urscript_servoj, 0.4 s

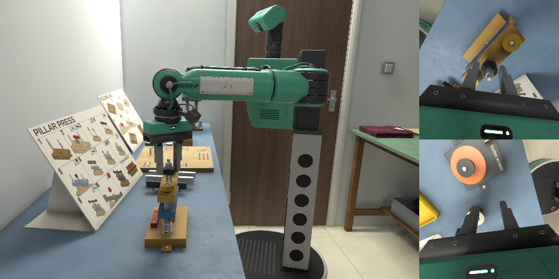R joints 85 64 -87 112 -92 90 140, 526 -336 120, -1 0 -100, -100 4 1, 40. L joints 82 113 -81 88 93 -91 113, 265 798 169, 0 0 -100, 67 74 0, 37. Torso joints 625. Base. Camera 6 1505 431, 21 -95 -24, -98 -22 2
servoj([1.4919, 1.1125, -1.5179, 1.9524, -1.5982, 1.5723, 2.4494]) # right
rq_move(162) # right
servoj([1.4279, 1.9733, -1.4137, 1.5445, 1.6243, -1.5927, 1.9781]) # left
rq_move(170) # left
set_torso([0.625])
set_base([0.000, 0.000, 0.0000])

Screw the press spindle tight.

servoj([1.4274, 1.9727, -1.4144, 1.5436, 1.6247, -1.5929, 1.9769]) # left
rq_move(255) # left
set_base([0.000, 0.000, -0.0003])
